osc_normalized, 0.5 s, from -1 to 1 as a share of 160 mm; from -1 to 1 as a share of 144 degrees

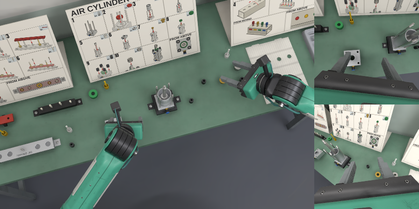R 685 -184 190, 67 48 -57, 59 -81 0, 56. L 645 175 113, 53 -14 -84, -26 -97 0, 80. Camera 291 169 1373, 29 -8 -95, -28 -96 0

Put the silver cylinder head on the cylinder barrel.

[0.000, 0.000, 0.000, 0.000, 0.000, 0.000, -0.02, -0.043, 0.230, -0.101, 0.009, 0.066, 0.087, -0.46]
